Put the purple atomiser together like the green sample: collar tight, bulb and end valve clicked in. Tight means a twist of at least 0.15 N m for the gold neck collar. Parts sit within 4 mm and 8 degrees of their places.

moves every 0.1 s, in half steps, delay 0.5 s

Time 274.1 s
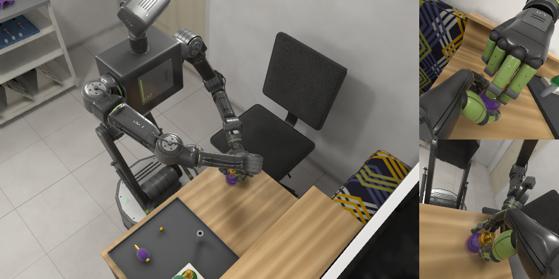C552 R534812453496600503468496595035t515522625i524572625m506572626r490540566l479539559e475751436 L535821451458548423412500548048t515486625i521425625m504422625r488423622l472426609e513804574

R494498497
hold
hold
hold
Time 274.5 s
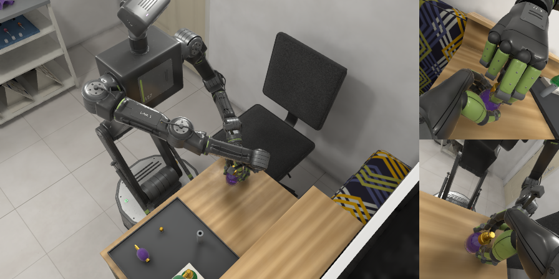C552 R534811453496600501451497587035t515522625i524572625m506572626r490540566l479539559e482748451 L535821452458547423412500548048t515486625i521425625m504422625r488423622l472426609e513804574

Rt500506500i500495500m501494500
hold
Ri500495500m500494500
Rt500504499m500498499
Rt501512497i499495499m499495498r500501498l500500499
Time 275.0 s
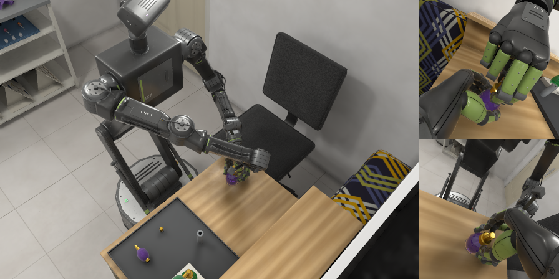C552 R534812453496600501450497587035t515522625i524572625m506572626r490540566l479539559e483748451 L535821452458548423412500548048t515486625i521425625m504422625r488423622l472426609e513804574

Rt502519494i499492497m500492496r500500497l500500497
R496498500500502500500t501517495e495498492
R496498500500514500500t500514496i499493498m500493497r500500497l501500497e479504450
R496498500500528500500t500511497i499495499m500494498r500500497
R496498498500534498500t501513497i499494499m500493498l500501498
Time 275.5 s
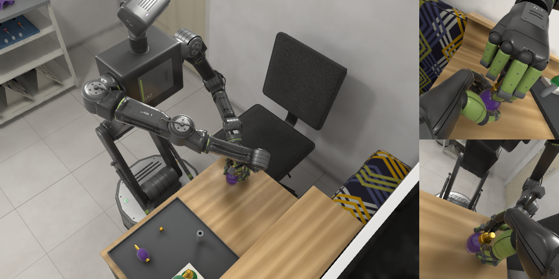C552 R534812453496600501450497587024t515528624i524566626m506566625r490540565l479539559e483748451 L535821452458548423412500548048t515486625i521425625m504422625r488423622l472426609e513804574

R496498498500534498500t501512497i499494499m500494498r500500497l500500498
R496498500502534500500t501511497i499495499l500500498
R498500500502536500500t501509498i499496499m499494499r500501497l500501498
R498500500500556498500t502508498m499495499l500501498
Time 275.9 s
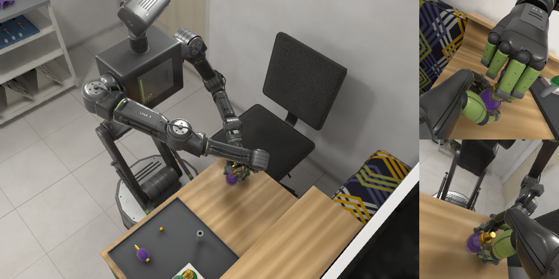C552 R534812453496600501460497591022t515529624i524566625m506566625r490540561l479540555e478749441 L535821452458548423412500548048t515486625i521425625m504422625r488423622l472426609e513804574

R496500498500582498500e420512415
R494500497502594498500r499501499l500501499
R496500496502594498500t501509498e422494433
R498502498500590498500
